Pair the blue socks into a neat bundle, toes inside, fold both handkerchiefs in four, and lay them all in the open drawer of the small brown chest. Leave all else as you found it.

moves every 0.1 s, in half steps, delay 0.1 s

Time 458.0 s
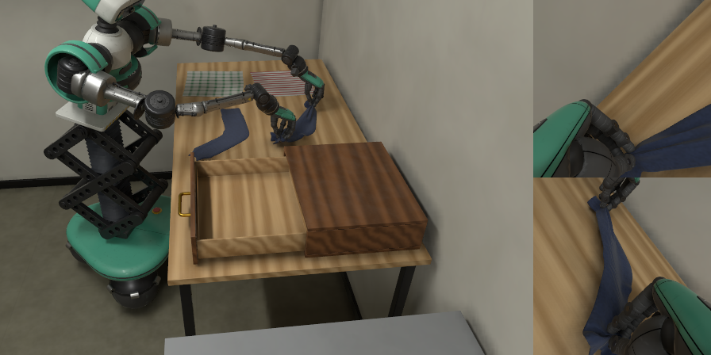C537 R518736633501600500585500553000t515535624i524547625m505548626r487547622l472549609e420689588 L553736695500600500400500504000t516461625i522447626m504450625r488453622l473451610e450684730

R472440498 L464440492
R463424493 L454422489500498500500
R461428492499498502500 L449424486
R460438484500496503500 L442434479502496501500
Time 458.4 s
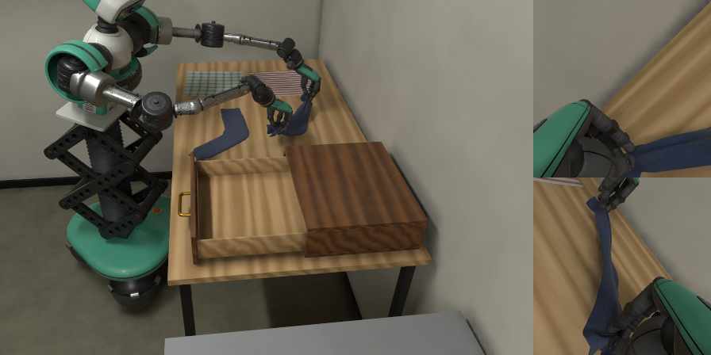C537 R515728632501600500585499553000t515535624i524547625m505548626r487547622l472549609e419687582 L549728694500600500400500504000t516461625i522447626m504450625r488453622l473451610e449682738

R456446476500494503500e481484450 L434446473502494501500e489480536
R451460465499490502500e473490444 L423460463499490502500
R448472459499486502500e470496445 L415470457499486502500
R446482455502486501500 L411480452499484502500
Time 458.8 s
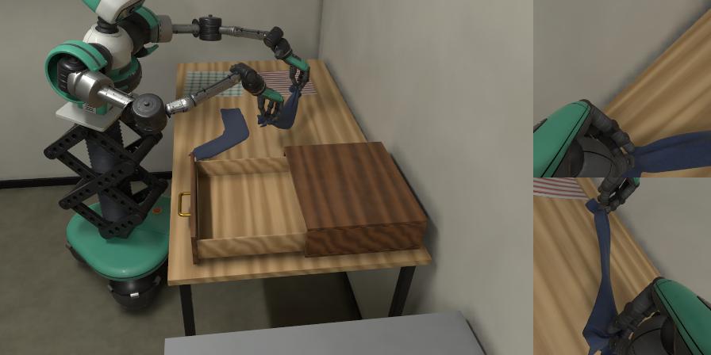C537 R506716629501600499583500556000t515535624i524547625m505547626r487547622l472549609e415684572 L536716690500600501400500501000t516461625i522447626m504450625r488453622l473451610e446679745

R447490450502484501500 L413486451502484501500
R447492450502484501500 L413488451502484501500
R447494453500484503500 L411492452499484502500
R443506462499486502500 L412506462499486502500
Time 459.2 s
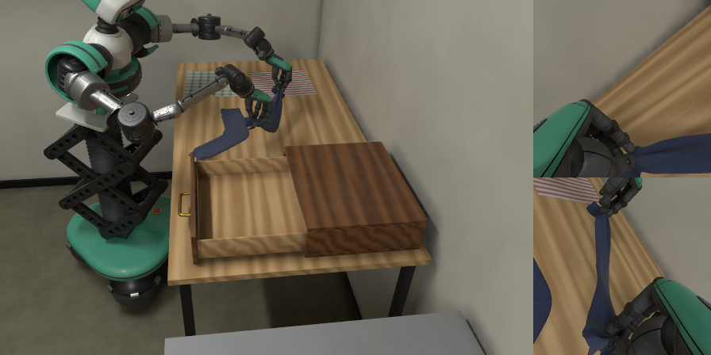C537 R495712619501600500577500564000t515535624i524547625m505547626r487547622l472549609e407686561 L519712680500600500401500490000t516460624i522447626m504450625r488453622l473451610e446679747

R441520473500488500500 L415520474499488502500e497504505
R441538490 L424538490
R442548506 L433546504502496501500
R442550516 L441552515
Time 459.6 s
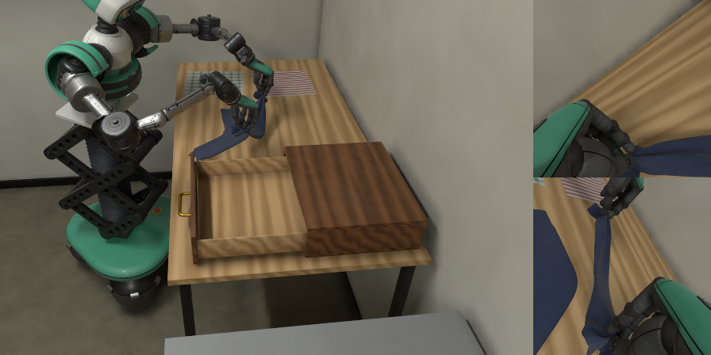C537 R482716612501600500571500571000t515535624i524547625m505547626r487547622l472549609e397689552 L500715673500600500402500480000t515460624i522447626m504450625r488453622l473451610e445680748

R444546517 L443546518
R442540516 L443540518499500502500
R442534516 L443534518
R445530515e465502483 L446530518
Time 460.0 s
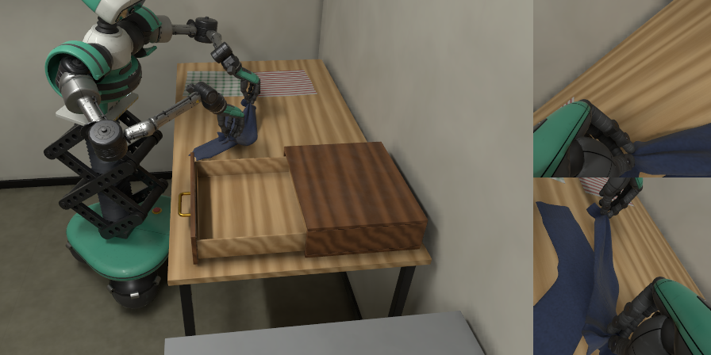C537 R470725615501600499571500571000t515535624i524547625m505547626r487547622l472549609e388693548 L488725677500600500402500479000t515460624i522447626m504450625r488453622l473451610e440684754

R446530514 L447528516
R449528513 L450528516
R452530513 L454530517t502477490
R464532509t502517494i496494497m499499498r500505501l499504501 L465532512t501485493i498508496m500501498r499496500l499495500
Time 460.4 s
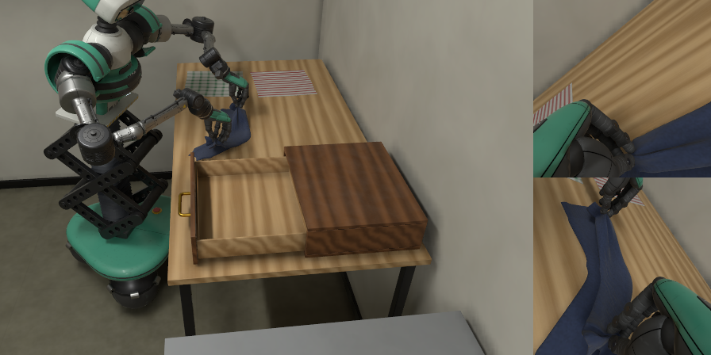C537 R459732618501600499571500571000t515535624i524547625m505547626r487547622l472549609e381694544 L477731680500600500402500479000t515460624i522447626m504450625r488453622l473451610e436686759

R477534505t501504498i498507500m499510500r500513501l499510501 L477532508t500500498i499497499m500491500r500489500l498485501
R488522504t500495500i498516501m499514500r499516500l499516500 L488524504t500510500i499489499m500487500r500484501l499483500
R496508502t501493501i499517501m500514500r501511499l500513500 Lt500513501i500488499m500486500r501490500l500488500
Rt501491501i498515499m500511500r500508499l501507499 Lt500512501i500490500r500491500l501494499
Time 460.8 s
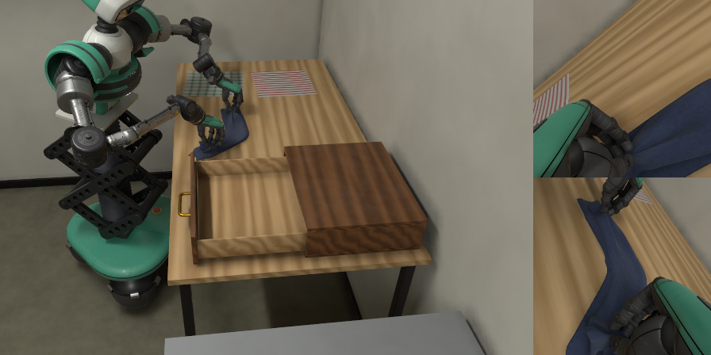C537 R454738619501600499571500571001t514536623i522551626m504553625r487555622l472555610e377696543 L471737682500600500402500479000t515460623i521444625m504445625r487446622l471442610e433687762

Rt500496501i499506500m500506500l501505500 Lt500505500i500496500m500496500l501497499
Rt500499500i500501500m500502500r500503500 Lt500501500
R500490500t500497500i501502500m500503500r500504500l500506500 L500488500500504500500t500505500i500496500m500495500r500494500l500494500
R500472500t500492500i500508500m500508500r500509500l500509500 L500472500500510500500t500510500i500491500m500490500r500490500l500489500
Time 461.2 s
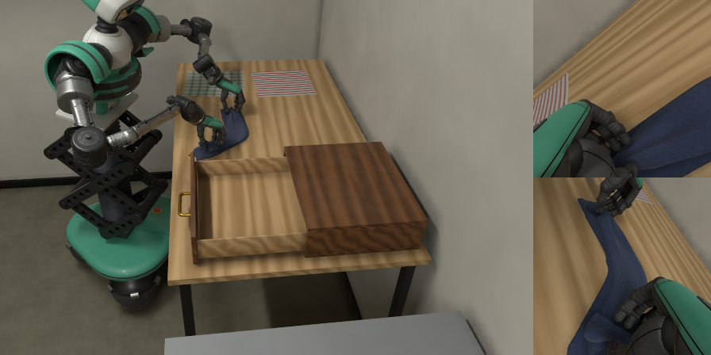C537 R453738619500600499571500571023t515528625i521567625m504566625r487565621l472567609e377696543 L471738682499600500402499479023t515472624i521434625m504434625r487434622l472433609e433687762

R498466499t500489500i500511500m500511500r500512500l500511500 L500466503500520500500
R498474496t500491500m500509500 L499476504500530500500m500495500
R496488495 L499488504500536500500
R495494497 L498494503500538500500
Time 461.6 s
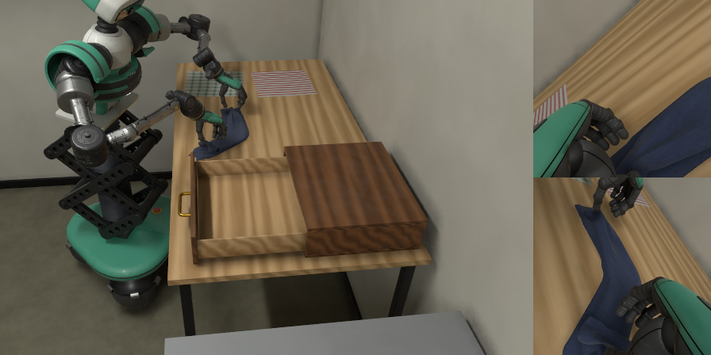C537 R453733619500600499571500571043t515518625i521576625m504576625r487577621l472578610e378694543 L471732682499600500400499492041t515481624i521425625m504425625r487425622l472422609e431684765

R495496497 L499496504500538500500
R496498495 L499498504500538500500
R496498495 L499498504500538500500
L499498504498538499500
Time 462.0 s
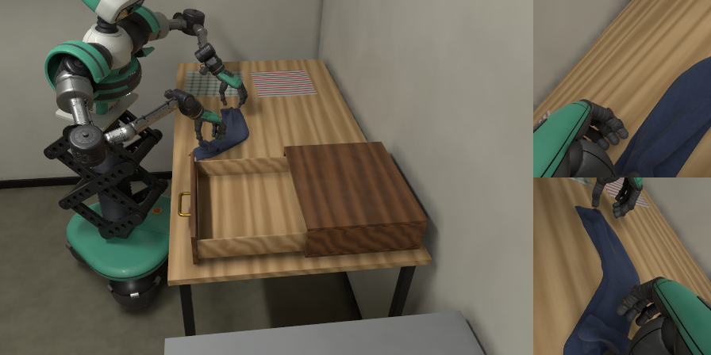C537 R452732618500600499571500571046t515516624i521577625m504577625r487578621l472579610e377694542 L471732683499600501402499519042t515482624i521425625m504425625r487424622l472422609e425681771

R498500496500498500500 L499498504497538500500
R496500495 L499500504499538502500
R496500495 L499502504500538500500
R495500497 L499502504500538500500
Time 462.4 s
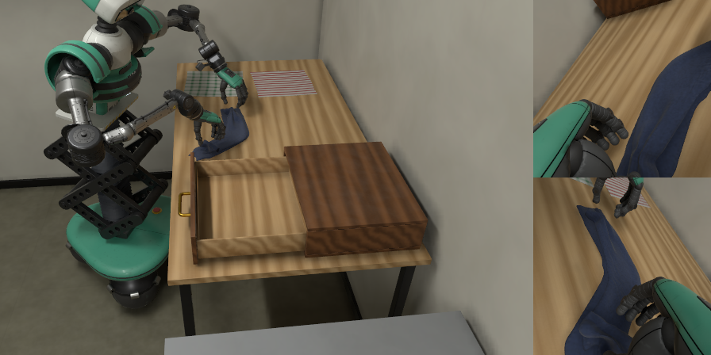C537 R452732617500600499570500571046t515516624i521577625m504577625r487578621l472579610e376693542 L471732684499600500411499545042t515482624i521425625m504425625r487424622l472422609e419678775

R495500497 L499502504500538500500
R495500497 L499500504500538500500
R496500495 L499500504500538500500
R496500495 L499500504499540502500
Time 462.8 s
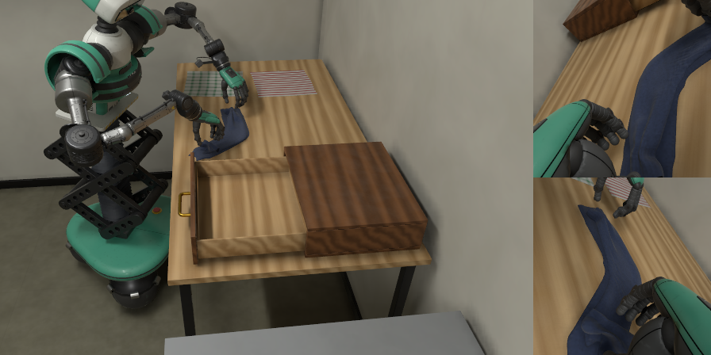C537 R451732616500600499570500571046t515516624i521577625m504577625r487578621l472579610e374693541 L471732685500600500426499568042t515482624i521425625m504425625r487424622l472422609e416676778

R495500497 L499500504499540502500
R497500498 L499500504500538500500
R497500498 L499502504500538500500
R496500495 L499502502500538500500
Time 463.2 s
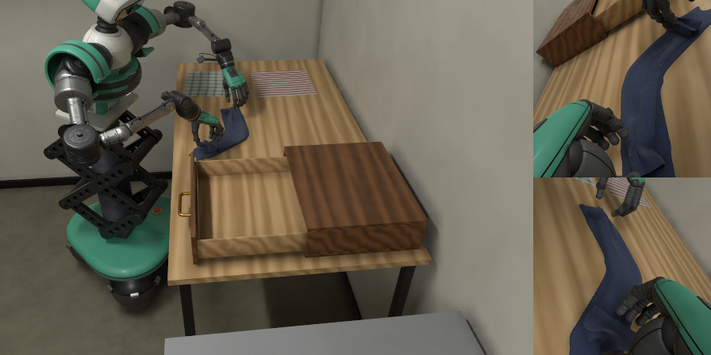C537 R450732616500600499570500571046t515516624i521577625m504577625r487578621l472579610e373693541 L471732685499600500448499585042t515482624i521425625m504425625r487424622l472422609e415676778

R496500495 L499500502500540500500
R496500495 L499500504500540500500e512498494
L499500504500530500500
R498500499 L500500503500516500500
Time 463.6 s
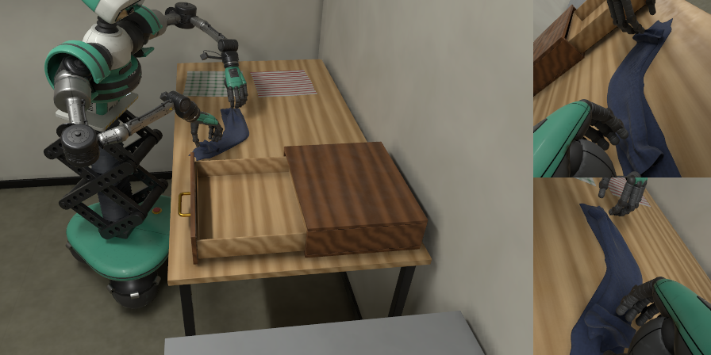C537 R450732615500600499570500571046t515516624i521577625m504577625r487578621l472579610e372692540 L470732686499600500470500595042t515482624i521425625m504425625r487424622l472422609e417676777

hold
L498500499500500500500
hold
hold
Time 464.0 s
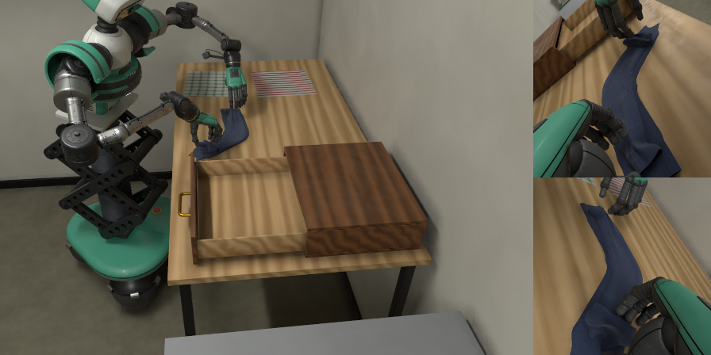C537 R449732614500600499570500571046t515516624i521577625m504577625r487578621l472579610e372692540 L470732686499600500480500598042t515482624i521425625m504425625r487424622l472422609e418676777

R497512500t500498500i500502500m500502500r500502500l500503500 L497510500
R494534501 L492532501500498500500
R494546501 L490544500
R497542500 L494542501
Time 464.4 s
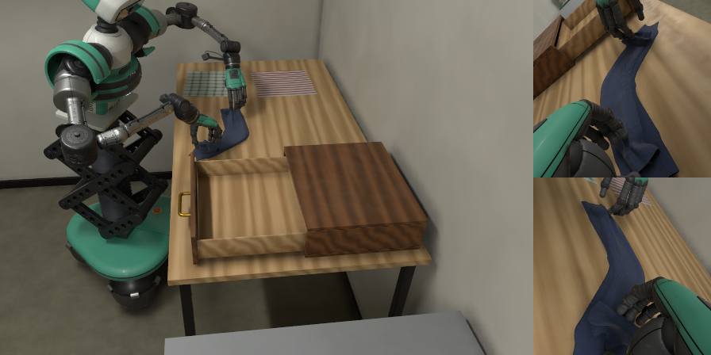C537 R449736615500600499570500571048t515515624i521579625m504579625r487579621l472582610e371693540 L470735686499600500480500598042t515482624i521425625m504425625r487424622l472422609e418676777

R499532502 L497530500
R500520500 L500520500
R498514499 L500514500
R498512499 Li500499501m500499501
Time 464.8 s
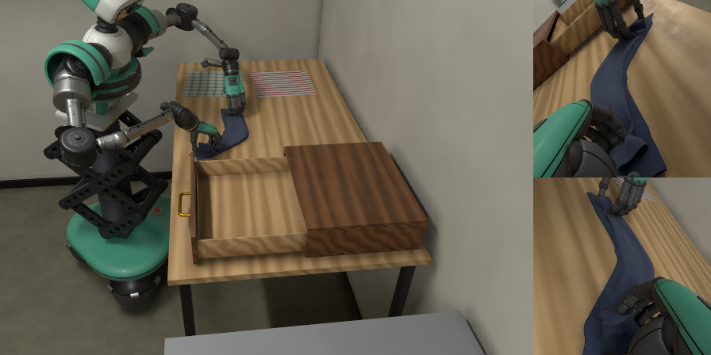C537 R449741615501600500570499571048t515515624i521578625m504578625r487580621l472582610e370695541 L469741686500600500479500598041t515482624i521425625m504425625r487424622l472422609e418678777

R498510499500500503500i500501500
Rm500502501 L500512503502500501500
Rt500506500i500495501m500496501r500495500l500497500 Lt500496501i500503501m500504501r500506500l500506500
R498510499499500502500t500505500i500495500 L500510503500500503500i500504501
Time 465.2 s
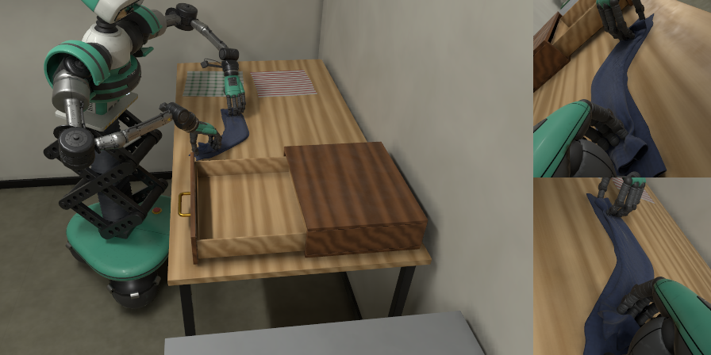C537 R449742615502600501570498571049t515515624i521579625m504579625r487580621l472582610e370695540 L469741686500600499479501598041t515482624i521426625m504426625r487424622l472422609e417678777

Rt500505500i500495500m500495500r500495500l500497500 L500510503500500503500t500495500i500505500m500504500r500506500l500506500
R500510497t500504500i500494500m500495500r500495500l500497500 Lt500494500i500507500m500505500r500506500l500505500
R500510497499500502500t500504500m500495500r500495500l500496500 L499510504502500501500t500494500i500507500m500505500r500506500l500505500
Rt500504500i500495500m500495500r500495500 Lm500505500r500506500l500505500
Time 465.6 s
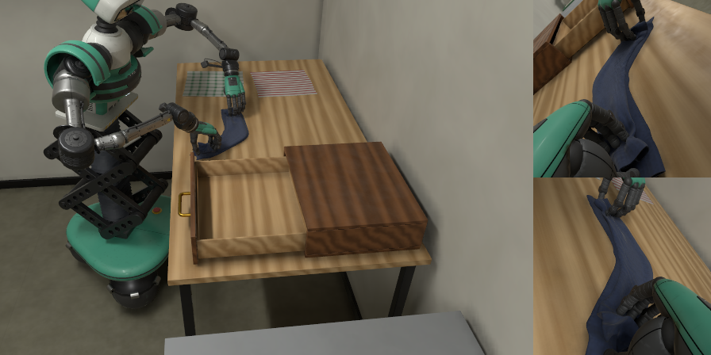C537 R449742615503600501570497571042t515519625i521576625m504575625r487575621l472579610e369695540 L469741686500600497479503598034t515478625i521429626m504429625r487431622l472428609e417678777

Rt500505500i500494500m500495500r500495500l500496500 L500512503502500501500t500495500i500508499m500505500r500506500l500505500
Ri500494500m500495500r500495500l500496500 L500510503502500501500t500494500i500508499m500505500r500506500l500505500
Rt500505500i500493500m500495500r500495500l500496500 Li500503499m500505500r500506500l500505500
Rt500505500i500492500m500494500r500495500l500495500 L500510503502500501500t500494500m500505500r500506499l500505500
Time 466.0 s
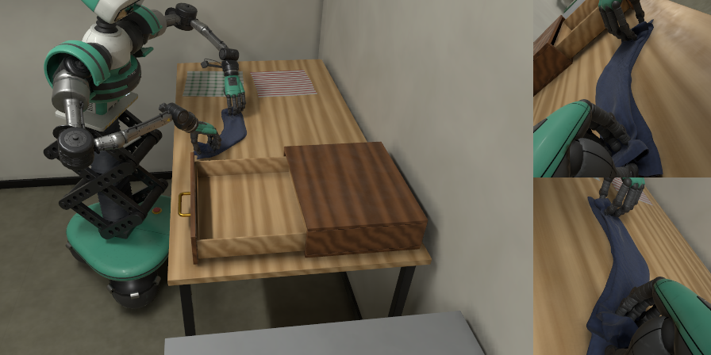C537 R449741615503600502570496571032t515524625i521573626m504570626r487568621l472573610e369695540 L469741685500600496479504598021t515471625i521436626m504435625r487439622l472435609e417678777

R498512499499500502500t500505500i500495500m500494500r500495500l500495500 Lt500494500m500505500r500506499l500505500
Rt500505500i500498499m500494500r500495500l500494500 Lt500494499m500505500r500506500l500505500
Rt500505500m500494500r500495500l500494500 L500512503t500493499m500503500r500505500l500505500
R498510496500500503500t500505499m500494499r500495500l500494500 L500510503500500503500t500493499i500499500m500500499r500505500l500505500
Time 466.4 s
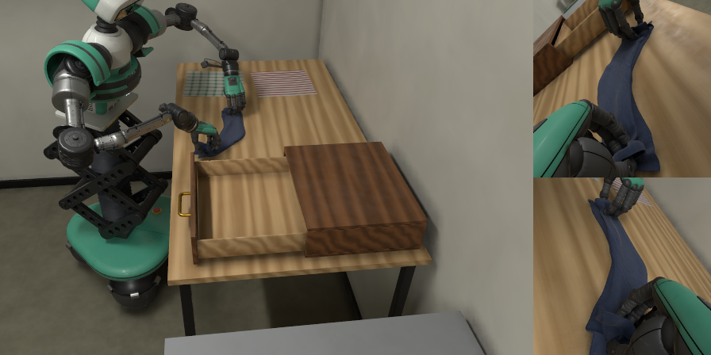C537 R449741615504600502570495571023t515529625i521569626m504565626r487562621l472567610e369695540 L469741685500600496479504598013t515466625i521436625m504439626r487447622l472442609e417678777

R500510497t500506500m500499500r500495500l500494500 L500510503r500505500l500505500
Rm500500499r500495500l501494500 Lt500494500l501505500
R500512497t500504500r500495500l501494500 Lt500494499m500500501l501505500
Rt500506500r500495500l500494500 L500510500t500493499i500499500m500499500
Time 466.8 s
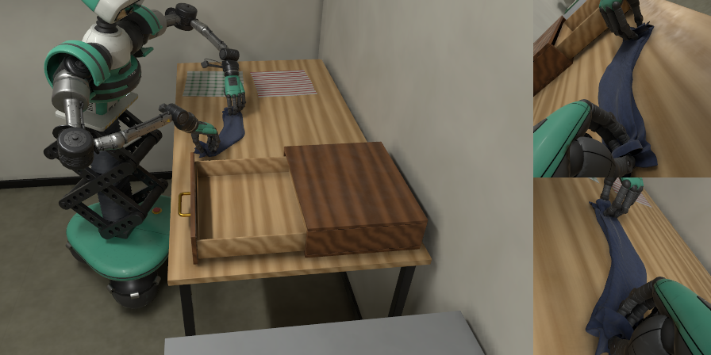C537 R449742615504600503570495572016t515534625i521568625m504562625r487557622l472561610e369695540 L469741686500600495479504598010t515462625i521435625m504438625r487452622l472447609e417678777

R498510499499500502500r500494500l500494500 Lt500493499
Rt500506499r500494500l500494499
Rt500507499l500495499 Lt500495500i500498501m500499501
R500512497t500507499 Lt500492497i500502500m500501500r500487500l500487500
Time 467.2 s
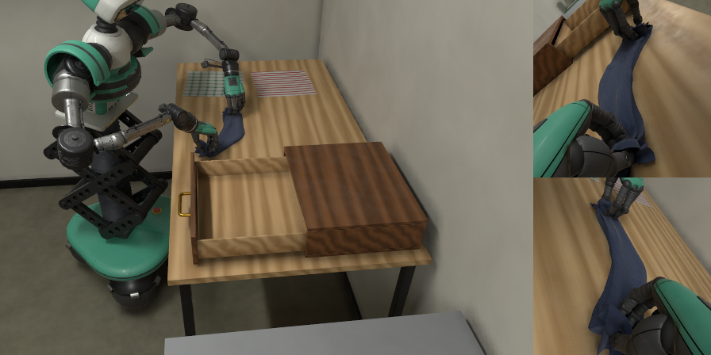C537 R449742615504600503570495572012t515539625i521569625m504563625r487551622l472553610e369695540 L469741685500600496479504598006t515457625i521435625m504437624r487453622l473451609e417678777

Ri500501500m500501500 L500512500t501484492i500507498m500504499
L502512501500500500500t502476489i500513497m501508498r500492500l500492500
Rt500504499i500499500m501500500r500507499l500505501 L500510503
R501510498499500502500t501511495i500494499m500497499r501513499l500514500
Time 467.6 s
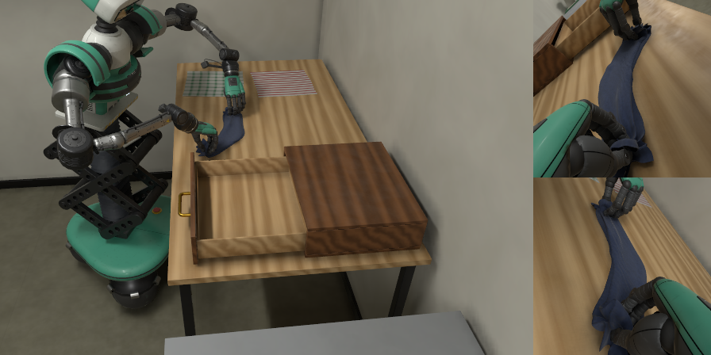C537 R449742615504600503570495572008t516543625i521569625m504564625r487549623l472549609e369695540 L469742685500600495479505598001t515453624i521436625m504438624r487442622l473440609e417678777

Rt502519491i500490498m500495499
Rt502519490i500489497m500494498 L500512503500500503500
R498510496
Rt501513494 L499512502
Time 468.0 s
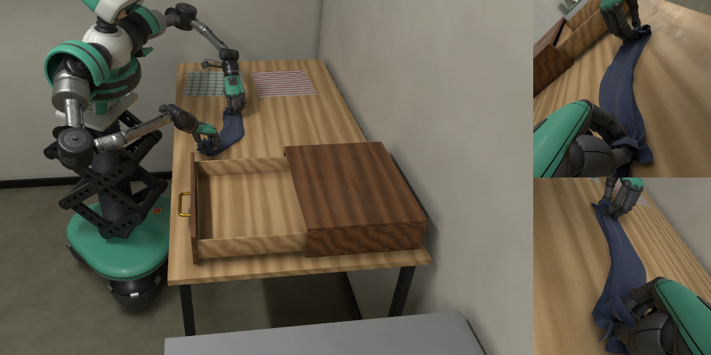C537 R449742616505600503569494572000t517552621i521567625m504564625r488561621l472562609e369695540 L469741685500600494479506598001t516453624i521437625m504438625r487443622l473441609e417678777

hold
hold
hold
R503496502 L501498496
R507480507 L502482490
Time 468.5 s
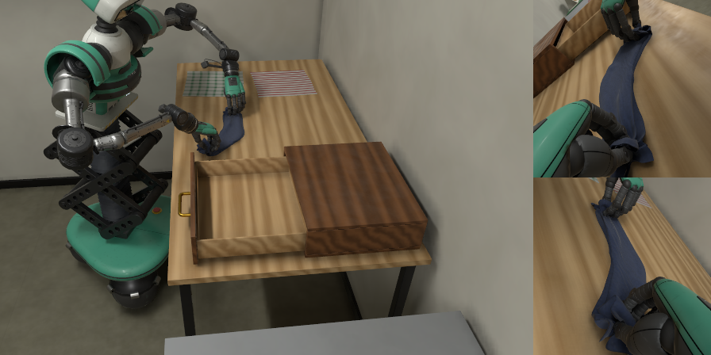C537 R449742615505600503570494572000t517552621i521567624m504564624r488561621l472563609e368695540 L469741685500600494479506598001t516453624i521437625m504438625r487443622l473441609e417678777

R510468510 L505470486
R510464510 L505464486
R505474506 L501474491i499511496
hold
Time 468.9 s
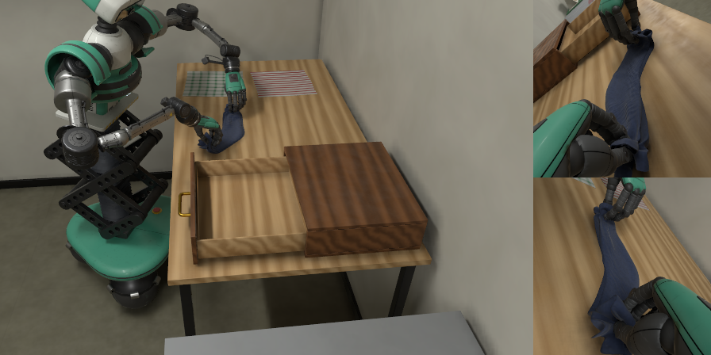C537 R451736617504600503570496572000t517552621i521567624m504564625r488562621l472563609e372695541 L470736683499600495479505598000t516453624i521437625m504438625r487443622l473441609e418678776

hold
hold
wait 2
R508476513500496500500
R515452528502490501500
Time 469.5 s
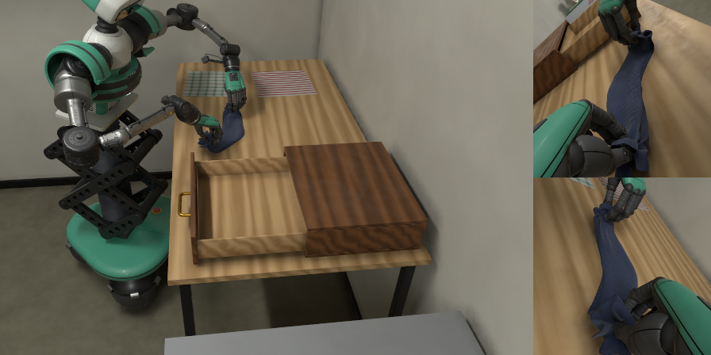C537 R451735617504600502570496572000t517552621i521567624m504564625r488562621l472563609e372695541 L470735683499600495479505598000t515452624i521437625m504438625r487443622l473441609e418678776

R522440542503482500500
R528446551508478496500
R532456559513474492500
R534468563517472490500
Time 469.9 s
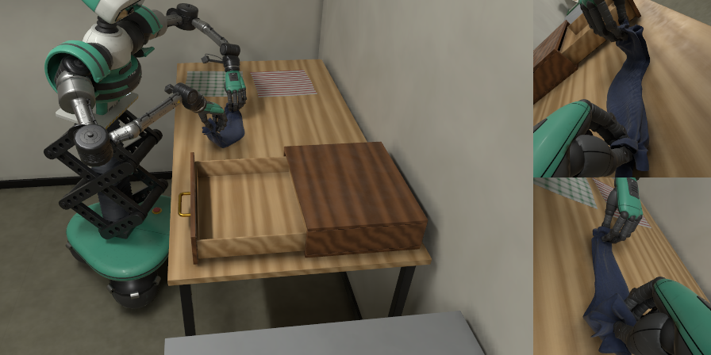C537 R455725625504600506561493579000t517552621i521567624m504564625r488562621l472563609e381695545 L470735683499600495479505598000t515452624i521437625m504438625r487443622l473441609e418678776

R534488566518470488500
R534506566520472489500
R533524565519472491500
R531534561519474491500
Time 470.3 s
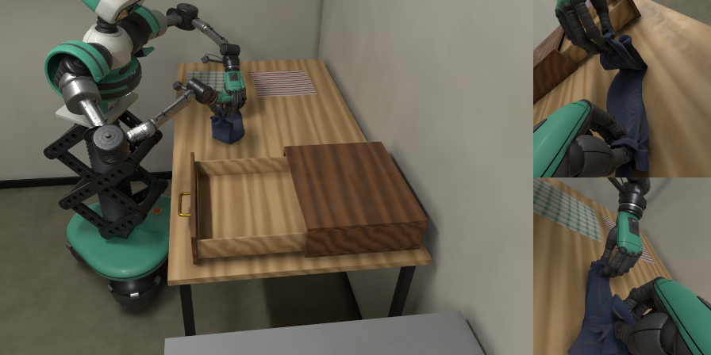C537 R463721639508598519543479588000t517552621i521567624m504564625r488562621l472563609e391699552 L470735683499600495479505598000t515452624i521437625m504438625r487443622l473441609e418678776

R528542551516478494500
R523544541513482495500t500512494
R517544532511486495500t500503497i499492499m501496499r500501500l500501500e514524532
R512542525507490497500t498488502i500496500m500499500r500503500l500503500
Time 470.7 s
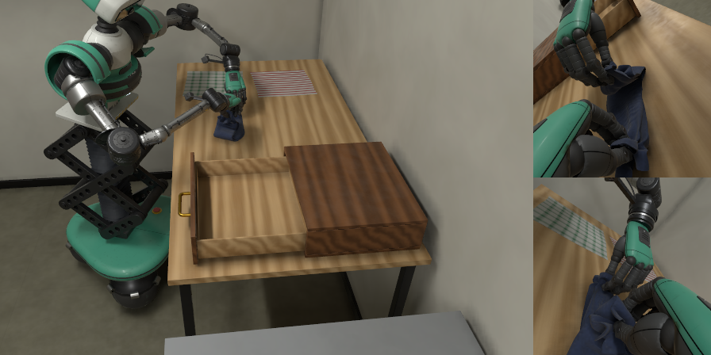C537 R468729650508594532527467591000t517552621i521567624m504563625r488562621l472563609e396707562 L470735683499600495479505598000t515452624i521437625m504438625r487443622l473441609e418678776

R507528515504494498500t498478503i500498501m500502501r500504500l500504500
Rt498477503i500501501
hold
Rt500494501
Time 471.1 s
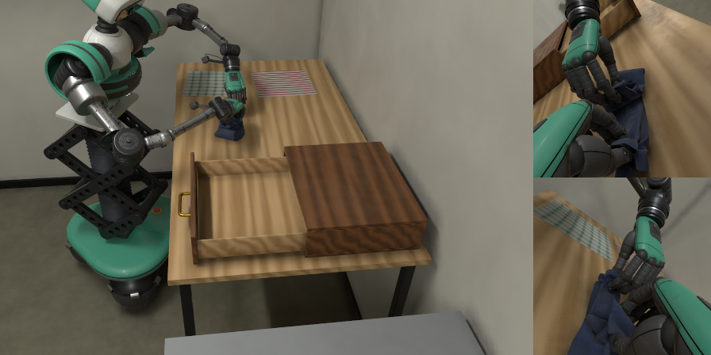C537 R470735654508593536521463591015t515534624i521565625m504564625r488565622l472567609e398709566 L470735683499600495479505598000t515452624i521437625m504438625r487443622l473441609e418678776

Rt500499500
hold
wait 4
R497476490499500502500t500497500i500503500m500503500r500503500l501504500 L499472487501504498500
R495456479496500502500t500498500i500502500l501503500 L501446474501506498500
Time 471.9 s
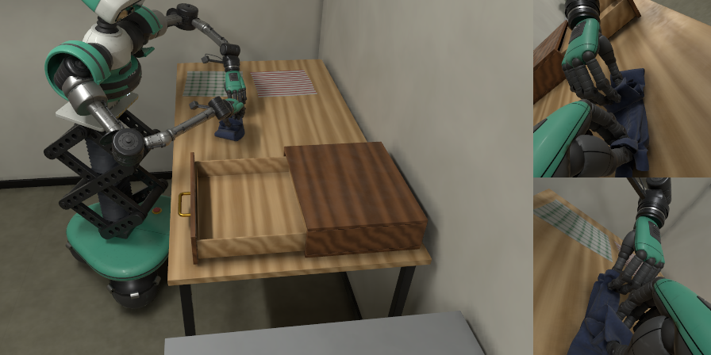C537 R470735654508593536521463591022t515528624i521565626m504565626r488566622l472567609e398709565 L470735683499600495479505598000t515452624i521437625m504438625r487443622l473441609e418678776

R492444460492500501500t500493500i500507500m500508500r500508500l500508500 L500434461500508497500
R486450446490500503500m500506500 L501442454494510498500
R484452432488500504500r500504500 L501450447488512499500
R483458427488498504500 L502460442484512498500
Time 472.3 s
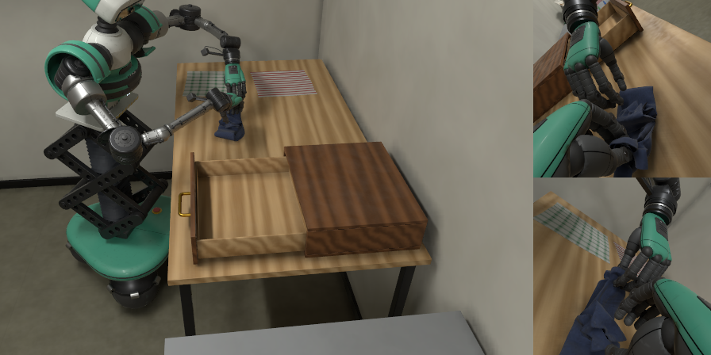C537 R468725646507595531522468592034t515522624i521571626m504572626r488573622l472574609e397704561 L470724676501600494485506599000t516452624i521437625m504438625r487443622l473441609e423678773

R482460421485498504500e482462460 L503476436481514499500
R482462421485500504500e480462462 L503494433480516498500
R483464424487500505500e479466468 L504514429478516499500e533524464
R485470431488500504500e480472473 L502530428478516499500e530530460
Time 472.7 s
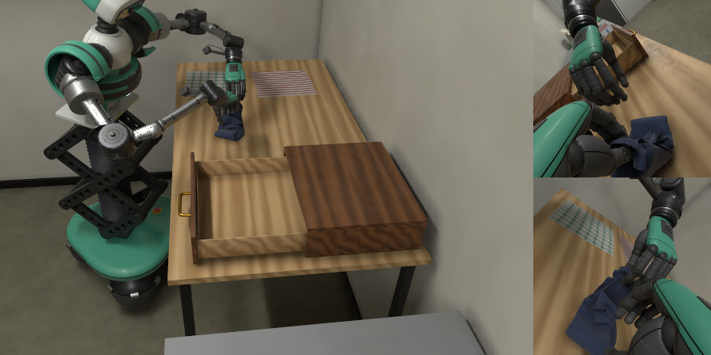C537 R465717630505598522522478595037t515521624i521573626m504573626r488574622l472576609e393697552 L471719662500598482495518598000t516452624i521436625m504438625r487443622l473441609e430681767

R487476442489500502500 L503540433480514501500e526536460
R488482455490500503500 L500546444483512500500t502480491e520540465
R493486468 L501542457486510500500t501489495i500508498m500505498r500498500l500498500
R495492479496500502500 L500542468490508500500t500506499i500503499m500500499r500494500l500494500
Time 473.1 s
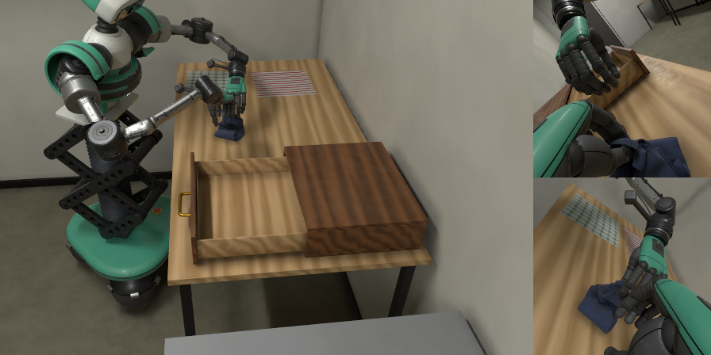C537 R462712618503599514523485596037t515521624i521573626m504573626r488574622l472576609e389692548 L471726648497595468505532595000t516452624i521436625m504438625r487443622l473441609e435688759

R498496489 L500524483493504500500t499518501i500499500m500497500r500492500l500492500
R498498496 Lt499520500i500498500l500493500
Lt499517501
Lt500507500
